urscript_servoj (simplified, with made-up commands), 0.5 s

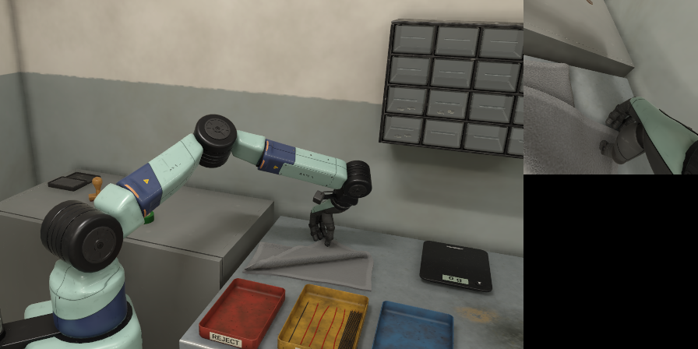R joints 154 -72 125 55 85 90 -120, 664 138 -21, 1 -6 -100, -12 99 -6, 30, tips 15 24 124, 21 69 126, 4 69 125, -12 70 122, -27 72 109. Camera -25 -921 624, 40 85 -34, 91 -42 2
servoj([2.6912, -1.2610, 2.1764, 0.9677, 1.4752, 1.5774, -2.0979])
rq_move(176)
set_thumb([0.015, 0.024, 0.124])
set_index([0.021, 0.069, 0.126])
set_middle([0.004, 0.069, 0.125])
set_ring([-0.012, 0.070, 0.122])
set_little([-0.027, 0.072, 0.109])

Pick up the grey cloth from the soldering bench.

servoj([2.6914, -1.2648, 2.1781, 0.9689, 1.4776, 1.5736, -2.1017])
set_thumb([0.015, 0.024, 0.125])
set_index([0.021, 0.069, 0.125])
